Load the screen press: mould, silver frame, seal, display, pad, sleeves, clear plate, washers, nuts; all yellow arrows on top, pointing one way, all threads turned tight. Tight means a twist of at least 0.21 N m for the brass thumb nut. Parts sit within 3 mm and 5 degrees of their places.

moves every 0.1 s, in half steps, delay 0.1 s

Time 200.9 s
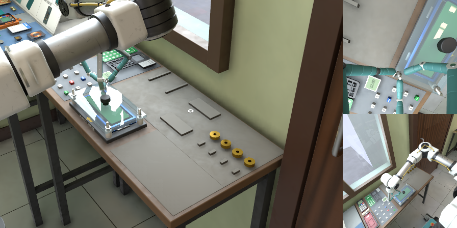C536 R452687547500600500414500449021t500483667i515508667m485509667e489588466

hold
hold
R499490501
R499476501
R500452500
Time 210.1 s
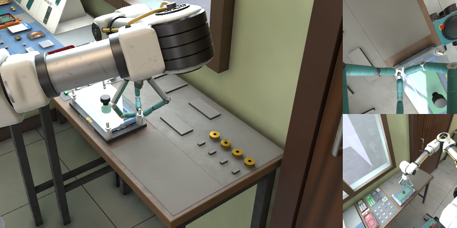C536 R480686508500600500408500540022t500483667i515509668m485509668e503581425

R489448514500508500500e493470501
R475454534500522500500e487472530
R461464560500540500500e485476555
R445476584500558500500e478480588
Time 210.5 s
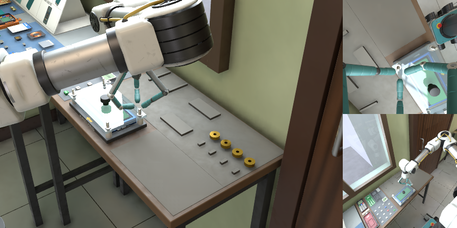C536 R478679511500600500411500546022t500483667i515509668m485509668e501577429

R434480603500570500500
R425482615500576500500
R423484618500580500500e451490623
R423488618501580499500e444492622
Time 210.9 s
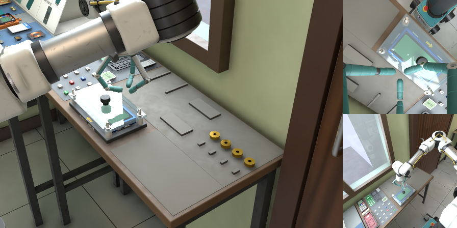C536 R468676527500600499435501576022t500483667i515509668m485509668e495574447

R425498612501578499500e442498615
R435522596503566500500e448516598
R449544577503552500500e461530579
R466552548501534501500e476532552
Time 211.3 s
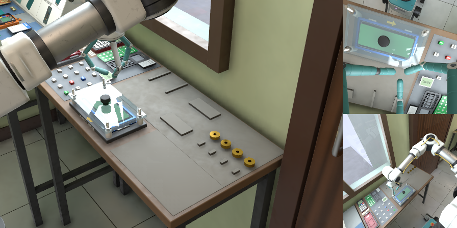C536 R457677544501600499470501595022t500483667i515509668m485509668e486575464

R483544526
R492526511
R497512503501504499500
hold
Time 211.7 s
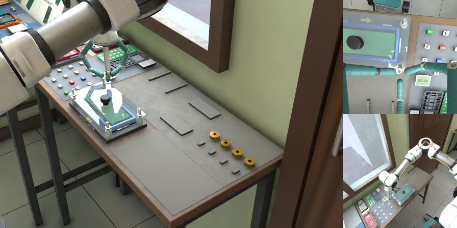C536 R454684549500600500481500598022t500483667i515509668m485509668e484578468

hold
hold
R497498500
R497500500500502500500
R499502499500512500500
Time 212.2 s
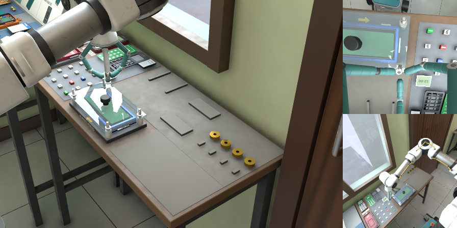C536 R454684549500600500482500598022t500483667i515509668m485509668e484578468

R500508497500522500500
R500510497500520500500
R499512499
R497510500
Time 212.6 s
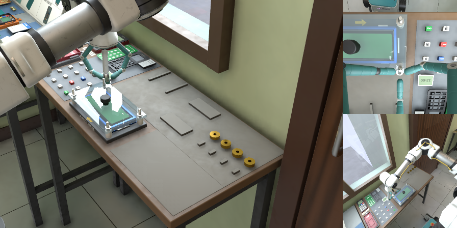C536 R455686548500600500491500600022t500483667i515509668m485509668e484579468

R497508500
hold
hold
Rt500502501i498498500m503498500
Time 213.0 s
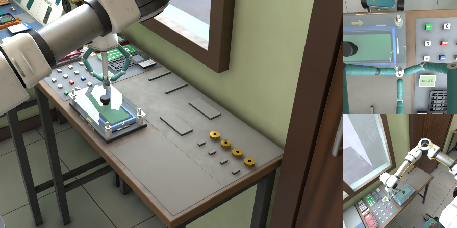C536 R455687548500600500492500600022t500483667i515509668m485509668e484579469

Rt500504501i496497500m505497500
Rt500504501i496497500
Rt500505500i496498500m505497500
Rt500505500i496498500m505497500
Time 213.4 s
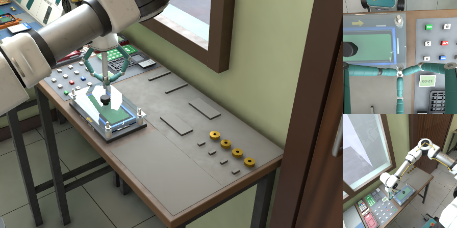C536 R455687548500600500492500600011t500488667i511506667m491506668e484579469

Rt500505500i496498500m505497500
Rt500500501i499500499m501499499
Rt500502498i496498497m504497496
Rt500504497i494496496m506496495
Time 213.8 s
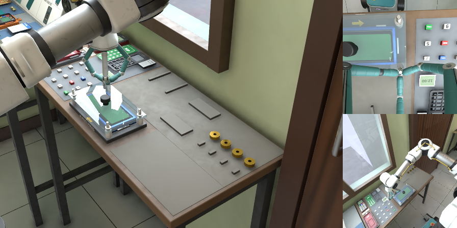C536 R455687548500600500492500600009t500490668i511506668m491505668e484579469

hold
Ri494497497
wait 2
R497494500
R497486500
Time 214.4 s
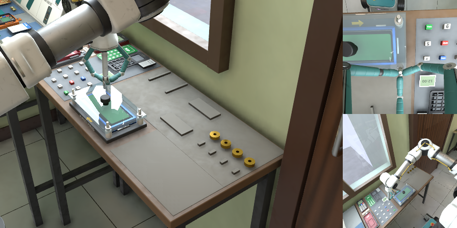C536 R455687548500600500492500600009t500490667i510506668m491505668e484579469

R496480501
R496476501
R499476501
R497476500
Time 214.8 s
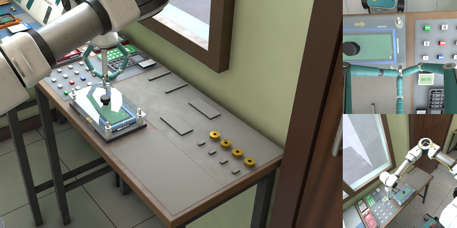C536 R454684548500600500492500600009t500490667i510506668m491505668e484578468

R496478499
R492482497
R490488496
R486492494e497492500
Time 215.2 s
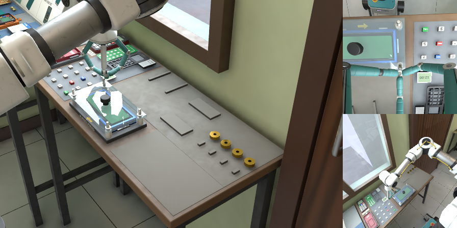C536 R454681548500600500492500600009t500490667i510506668m491505668e484577467

R486496494e499492499
R484498493
hold
hold
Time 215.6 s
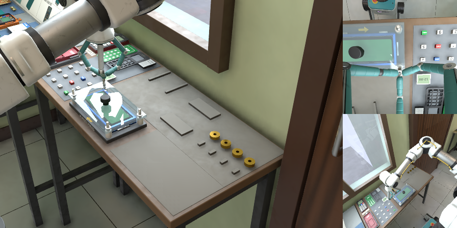C536 R452681547500600500492500600009t500490667i510506668m491505668e484575467

Rt500504498m506498497
hold
hold
R497502500
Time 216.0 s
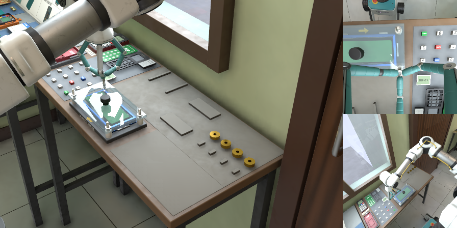C536 R452681547500600500492500600009t500490667i510506668m491505668e484575467

R497506500
R499508501
R499510501
R499510501
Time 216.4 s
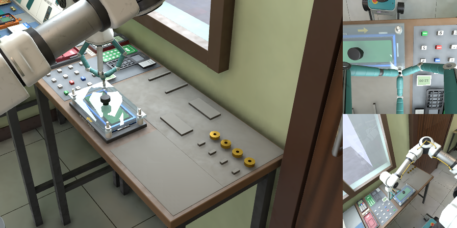C536 R452682547500600500492500600009t500490667i510506668m491505668e484576467

R497510500
hold
hold
hold
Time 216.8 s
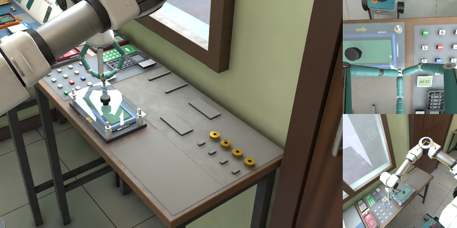C536 R452683547500600500492500600009t500490667i510506668m491505668e484577468

hold
R497508500
R497516500
R497518500
R497514500t500503499i496497498m505498498
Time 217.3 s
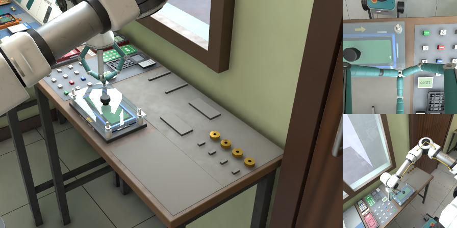C536 R452686547500600500492500600009t500490667i510506668m491505668e484578468

R497508500t500501499i499499499m502499499
Rt500499500i501500500m499500500
Rt500498500i501501500m499501500
Rt500497500i502501500m498501500
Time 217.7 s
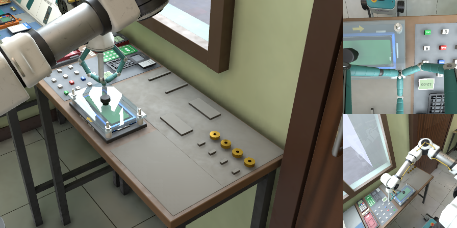C536 R452687547500600500492500600010t500489667i511506668m491506668e484579468

Rt500496500i503502500m495503500
Rt500495500i504502499m495503499
Ri503501500
hold
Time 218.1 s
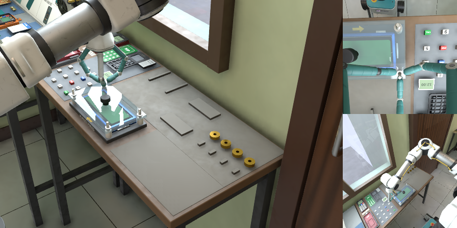C536 R452687547500600500492500600021t500483667i515508668m485509667e484579468

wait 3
R497488500
R497476500
R503458497
R511450491e506472480
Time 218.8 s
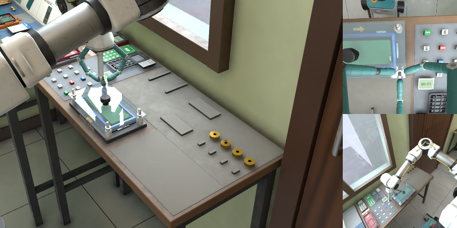C536 R452685547500600500492500600022t500483667i515508668m485509667e484577468

R535456476e520476463
R561470459e531484443
R592484439e544490422
R613488426e551496407
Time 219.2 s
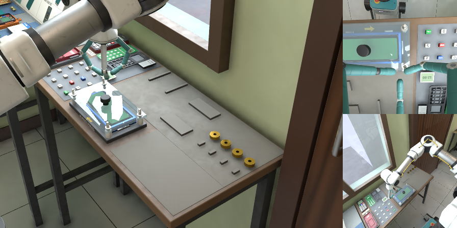C536 R458679543500600500492500600022t500483667i515508668m485509667e488574459

R624492418e552502397
R627492415e546502394
R619492420e538502402
R604492429
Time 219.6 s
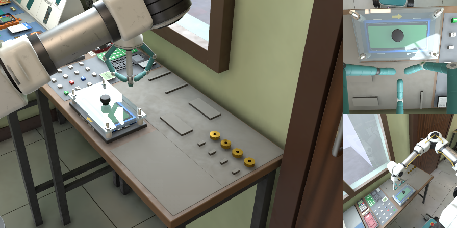C536 R478677530500600500492500600022t500483667i515508668m485509667e496573443

R575494450
R547496467
hold
R508498494
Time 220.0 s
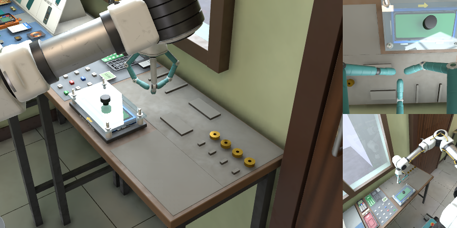C536 R491677521500600500492500600022t500483667i515508668m485509667e499574435

hold
hold
R497498500
hold
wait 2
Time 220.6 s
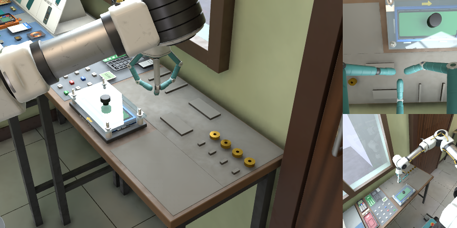C536 R491677521500600500492500600022t500483667i515508668m485509667e499574434

Rt500497504i502502503m497501504
Rt500480519i516510518m484509519
Rt500451531i541524531m459523531
Rt500435526i552530527m449530527
Rt500447511i543525512m457525512
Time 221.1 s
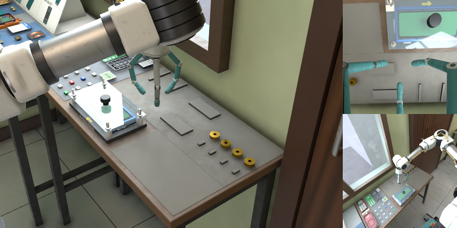C536 R491677521500600500492500600117t500433699i555532699m445532699e499574434

Ri527516501m473516501
Rt500490499i514508499m486508499
Rm493504499
hold
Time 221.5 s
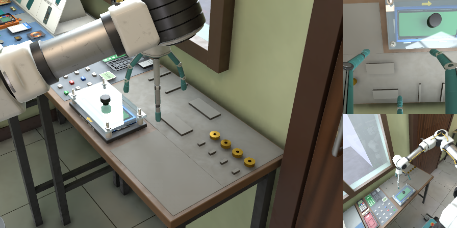C536 R491677521500600500492500600175t500404700i584549700m417548700e499574434

R497494500t500506500i495497500m505497500
R497484500t500512500i490494500m510494500
R501480499500496500500t500511500i491494500
R504482496500492500500t500511499i491495499m509495499
R511490491500486500500t500511499i491495499m509495499
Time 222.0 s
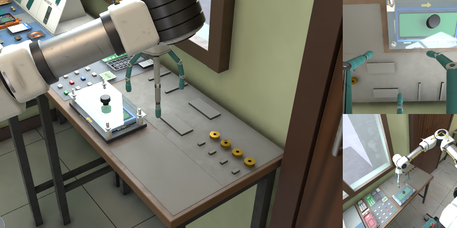C536 R492675521500600500490500600153t500417700i572542700m428542700e499573434

R516496490500478500500t500512500i491495500m509495500
R518500487500474500500t500513500i490494500m510494500
R520502486500472500500t500513500i489494500m511494500
R521504484500472500500t500512500i490494500m510494500
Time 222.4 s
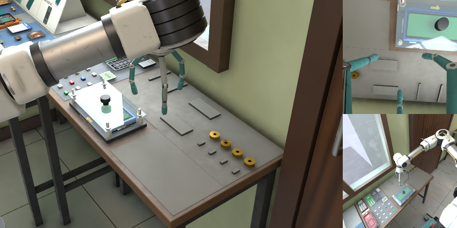C536 R495675519500600500478500597122t500435699i559534700m441534700e500574431

R521504484500470500500t500513500i490494500m510494500e506510483
R521504484500470500500t500513500i490494500m510494500
R521504484500470500500t500512500i490494500m510494500
R521504484500472500500t500512500i490494500m510494500
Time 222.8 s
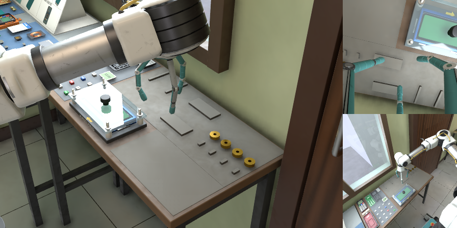C536 R499676516500600500462500592091t500451699i546527699m454527699e501576428

R521504484500472500500t500512500i490494500m510494500
R523504486499470499500t500512500i490494500m510494500
R523502486499470499500t500512500i490494500m510494500
R523502486501470499500t500512500i490494500m510494500
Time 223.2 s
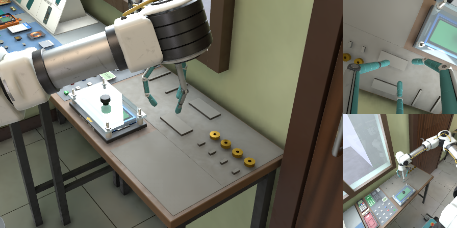C536 R502677514500600500447500585061t500467699i534520700m466519700e502578425

R521504484501472499500t500505500i489494500m510494500
R521504484500472500500t500505500i490495500m510495500e504508484
R520504486500472500500t500504499i496498499m504498499
R520504486500470500500t500509499i493496498m507496498
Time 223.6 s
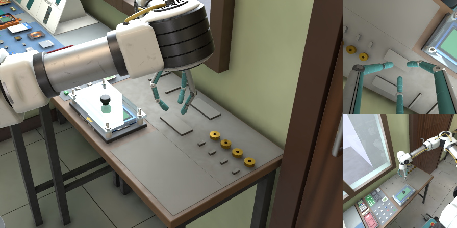C536 R506678511500600500435500576038t500475699i522513699m478513699e503579423

R521504484500470500500t500500501i499499500m501499500
R521504484499470499500t500502500i494496499m506496499
R521504484499470499500t500496501i502501501m499501501
R521502484499472499500
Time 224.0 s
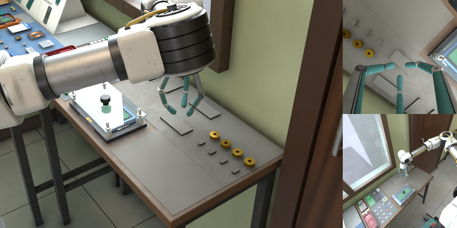C536 R510679509500600500423500564030t500478699i518510698m482510698e503581420

R521502484500472500500m497502501
R523502486500472500500
R523504486500470500500e503508486
R521504484500470500500
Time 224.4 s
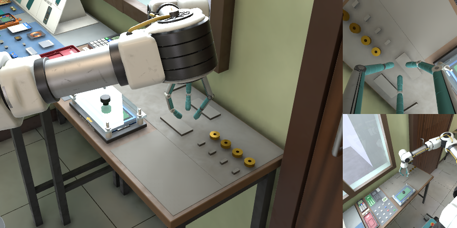C536 R514679506500600500414500550036t500476700i521512699m479512699e504582418

R521504484500470500500
R521504484501470499500
R521504484501472499500
R520504486500472500500
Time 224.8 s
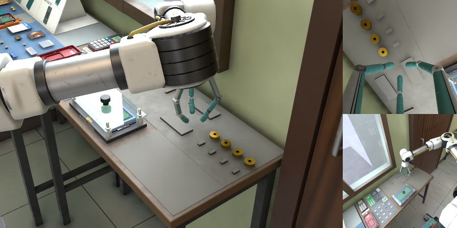C536 R518680503500600500407500536036t500476700i521512699m479512699e504584415

R520504486500472500500
R521504484499470499500
R521504484499470499500e501508490
R521502484500470500500e501508490
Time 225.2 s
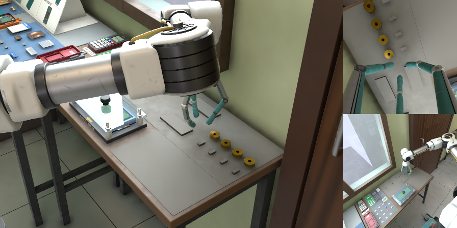C536 R522681501500600500402500520036t500476700i521512699m479512699e505585413

R521502484500470500500e501508490
R521504484500472500500e501508490
R523504486501472499500
R523504486501472499500
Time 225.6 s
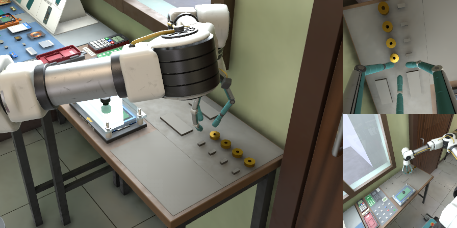C536 R526682498499600500400499504036t500476700i521512699m479512699e505586412

R521504484500470500500
R520502486499472499500
R518502487499474499500
R514500489499480499500
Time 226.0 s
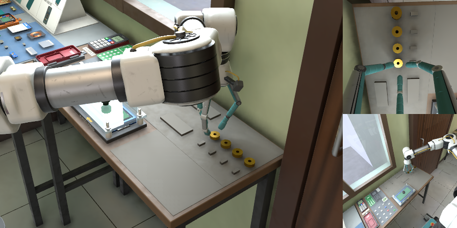C536 R529683496500600500401500488036t500476700i521512699m479512699e505587410

R508500491500486500500
hold
R500500500500496500500
hold
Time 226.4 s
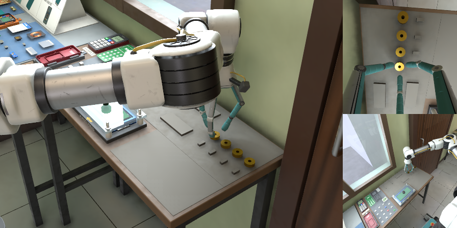C536 R531684495500600500402500482036t500476700i521512699m479512699e505588409

R497498500
hold
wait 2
R499504501
R499512501
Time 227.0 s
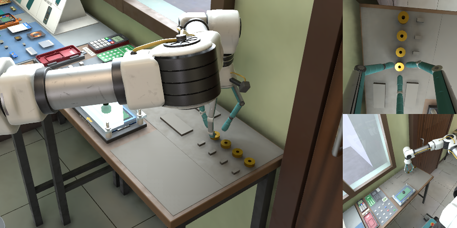C536 R531684495500600500402500482036t500476700i521512699m479512699e505588409

R499520501
R499522501
R499520501
R497516503
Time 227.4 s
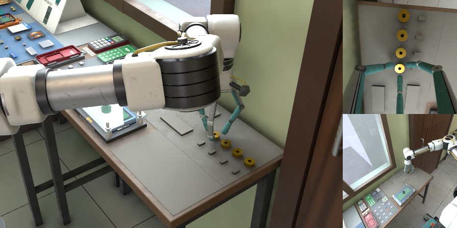C536 R531687495500600500402500482036t500476700i521512699m479512699e505590410

hold
hold
R497500500
Rt500503500i498499500m502499500
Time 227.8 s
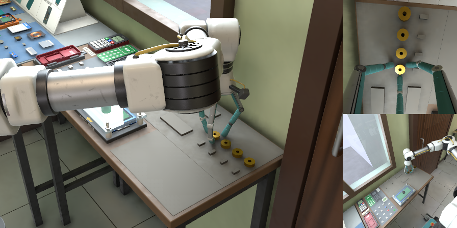C536 R531689495500600500402500482036t500476700i521512699m479512699e506591410

Rt500506500i496498500m504498500
hold
Rt500506500i496498500m504498500
Rt500506500i496498500m504498500
Rt500501499i496498500m504497500
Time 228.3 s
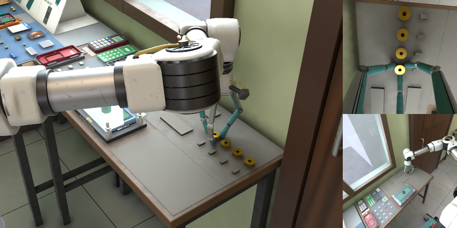C536 R531689495500600500402500482025t500482700i517510699m483510699e506591410

Rt500503499i497498499m503497499
Rt500507497i492495497m508494497
Rt500512496i488492495m513493495
Rt500513496i487492495m514492495
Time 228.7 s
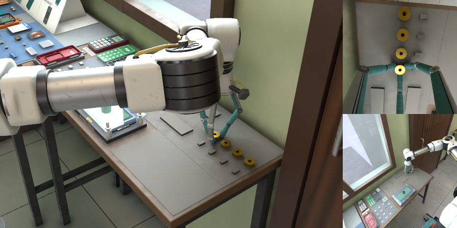C536 R531689495500600500402500482023t500483699i516510699m484509699e506591410

Rt500511497
R497496500
Ri488491495
Rm512491495
